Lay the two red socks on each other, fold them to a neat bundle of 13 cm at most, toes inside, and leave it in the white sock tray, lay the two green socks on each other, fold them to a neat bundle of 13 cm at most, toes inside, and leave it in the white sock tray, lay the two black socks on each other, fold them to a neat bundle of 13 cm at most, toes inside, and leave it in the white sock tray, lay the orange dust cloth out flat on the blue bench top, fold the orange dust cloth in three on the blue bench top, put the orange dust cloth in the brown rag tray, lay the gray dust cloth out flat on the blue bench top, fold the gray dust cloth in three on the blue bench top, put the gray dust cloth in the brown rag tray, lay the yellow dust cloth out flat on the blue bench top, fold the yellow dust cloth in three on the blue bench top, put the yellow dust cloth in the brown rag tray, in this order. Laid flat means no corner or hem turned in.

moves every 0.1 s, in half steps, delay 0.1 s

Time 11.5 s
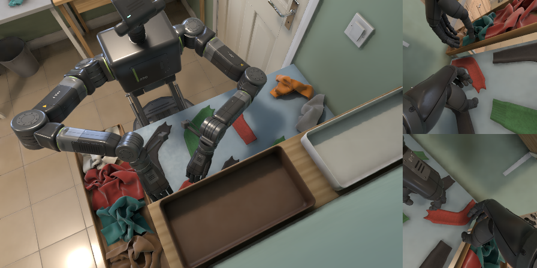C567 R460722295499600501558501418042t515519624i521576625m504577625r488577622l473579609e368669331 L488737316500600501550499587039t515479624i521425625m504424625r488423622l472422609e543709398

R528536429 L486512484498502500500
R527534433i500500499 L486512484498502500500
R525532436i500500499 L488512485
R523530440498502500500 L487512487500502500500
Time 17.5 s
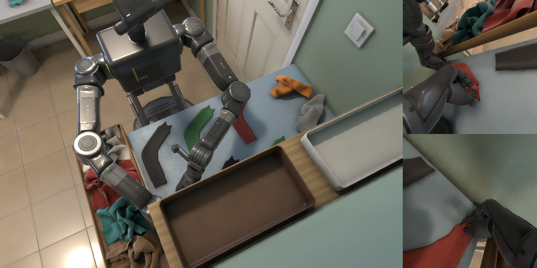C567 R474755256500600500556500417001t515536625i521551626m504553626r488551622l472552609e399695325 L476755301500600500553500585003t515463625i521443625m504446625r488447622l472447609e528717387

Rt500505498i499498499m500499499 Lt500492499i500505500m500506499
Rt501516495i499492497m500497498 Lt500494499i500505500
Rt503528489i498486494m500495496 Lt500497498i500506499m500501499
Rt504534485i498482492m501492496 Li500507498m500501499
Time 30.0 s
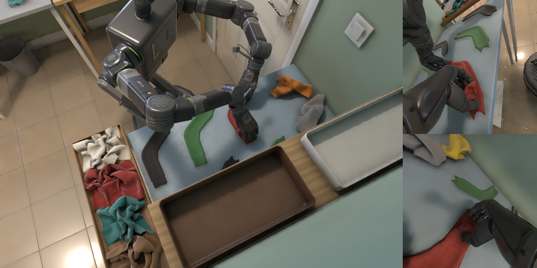C567 R543753365500600500563500422046t515516625i521577625m504578625r487578622l472580609e460679349 L541753414500600500545500589046t515484625i521422625m504423625r487422622l472421609e543722509

R500498496 L501498506
R502498496
L500498504
hold
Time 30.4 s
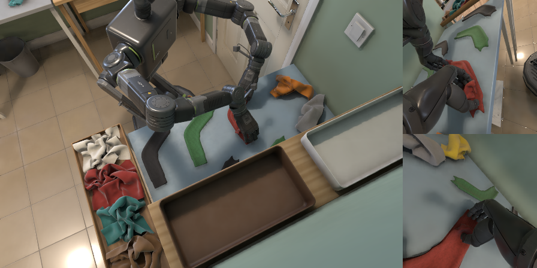C567 R544753364500600500563500422046t515516625i521577625m504578625r487578622l472580609e460679349 L541753415500600500545500589046t515484625i521422625m504423625r487422622l472421609e543722509

hold
hold
R498490502 L498490500
R498482502 L498482500
R498472502 L498472500e504482498
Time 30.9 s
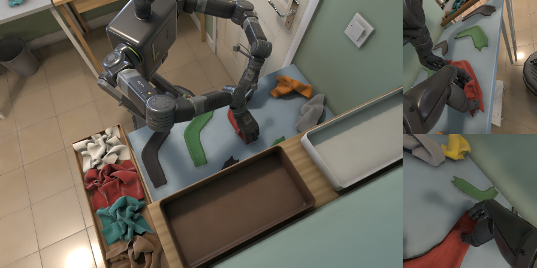C567 R544752364500600500563500423046t515516625i521577625m504578625r487578622l472580609e460679349 L541753415500600500545500589046t515484625i521422625m504423625r487422622l472421609e543721509

R496466500 L498466502
R496462500 L500462502
R494462497 L500462504
R493460491 L501464506
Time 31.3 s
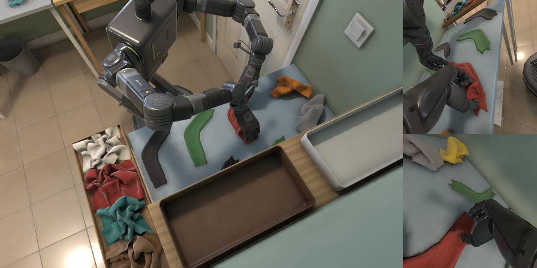C567 R543747364500600500563500422046t515516625i521577625m504578625r487578622l472580609e459676349 L541747415500600500545500589046t515484625i521422625m504423625r487422622l472421609e544718509

R488458483e483478494 L505464511
R479456474 L509462513
R473458467 L510464517
R472460463 L510468517
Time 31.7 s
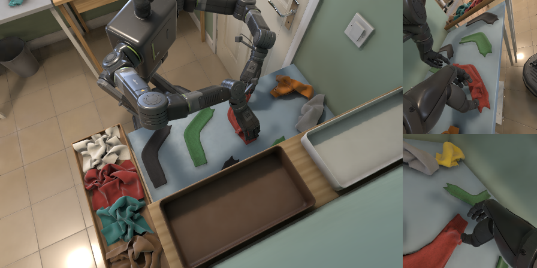C567 R541739361500600500563500422046t515516625i521577625m504578625r487578622l472580609e455672348 L543740417500600500545500589046t515484625i521422625m504423625r487422622l472421609e544714510

R472462463 L512470517
R477468467 L510474515
R480478476 L509482513
R489486489 L503490508
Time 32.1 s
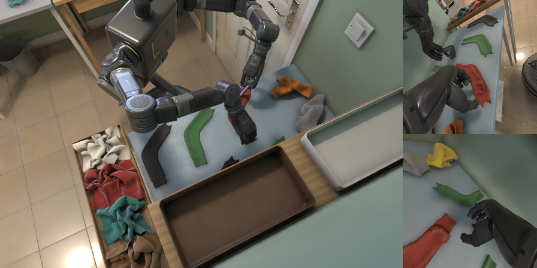C567 R536732353500600500563500422046t515516625i521577625m504578625r487578622l472580609e446670343 L545734420500600500545500589046t515484625i521422625m504423625r487422622l472421609e545711512

hold
hold
hold
hold
R503508512500504500500t500503500i500498500m500497500r500497500l500496500 L491506491498500500500t500496500i500503500m500503500r500503500l500504500
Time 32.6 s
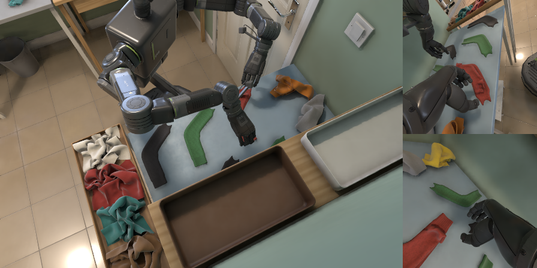C567 R535731352500600500563500422046t515516625i521577625m504578625r487578622l472580609e445669343 L546734421500600500545500589046t515484625i521422625m504423625r487422622l472421609e545711512

R507518527500508500500t500505500i500495500m500495500r500495500l500494500 L484516478t500495500i500505500m500505500r500505500
R514528542500510500500t500505500r500495500l500494500 L477526467496500502500t500498500i500502500m500501500
R515532546500512500500t500505500i500496500m500495500r500496500 L476532461496500504500t500493499i500503500m500501500
R515536546500512500500t500503499i500499500m500499500 L474534463496500504500t500499500m500501500
